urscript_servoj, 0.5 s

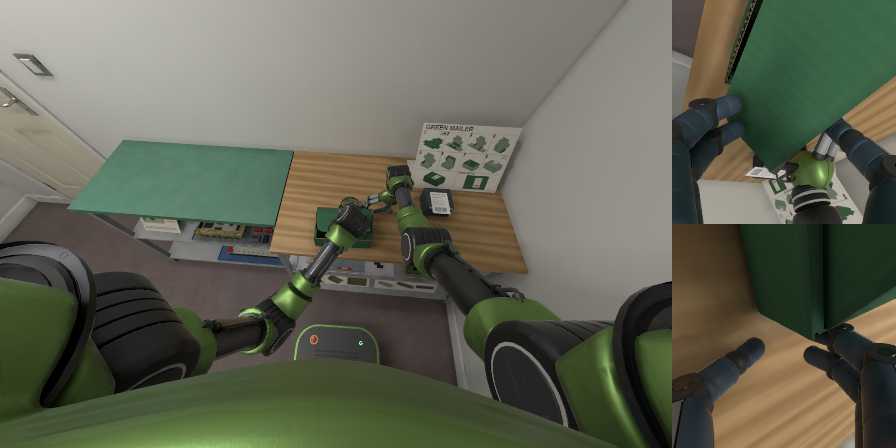R joints -4 38 41 -7 -80 -84, 672 -121 854, 1 54 -84, 2 84 54, 30, tips 0 -24 145, 12 23 146, -12 23 146. L joints -36 6 104 -33 -69 -110, 541 -57 975, 28 -30 -91, 89 44 13, 65, tips 0 41 146, 12 -41 147, -12 -40 147. Torso joints 713. Base. Camera 100 4 1702, 49 3 -87, 7 -100 0
servoj([-0.0638, 0.6664, 0.7118, -0.1251, -1.3903, -1.4659]) # right
rq_move(194) # right
set_thumb([0.000, -0.024, 0.145]) # right
set_index([0.012, 0.023, 0.146]) # right
set_middle([-0.012, 0.023, 0.146]) # right
servoj([-0.6306, 0.1055, 1.8227, -0.5749, -1.2092, -1.9282]) # left
rq_move(124) # left
set_thumb([0.000, 0.041, 0.146]) # left
set_index([0.012, -0.041, 0.147]) # left
set_middle([-0.012, -0.040, 0.147]) # left
set_torso([0.713])
set_base([0.000, 0.000, 0.0000])

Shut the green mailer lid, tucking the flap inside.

servoj([-0.0636, 0.6681, 0.7085, -0.1252, -1.3889, -1.4662]) # right
set_thumb([0.000, -0.024, 0.146]) # right
set_index([0.012, 0.023, 0.147]) # right
servoj([-0.6120, 0.1124, 1.6887, -0.5965, -1.0917, -1.8652]) # left
rq_move(125) # left
set_index([0.012, -0.041, 0.146]) # left
set_middle([-0.012, -0.039, 0.147]) # left
set_base([0.000, 0.000, 0.0001])
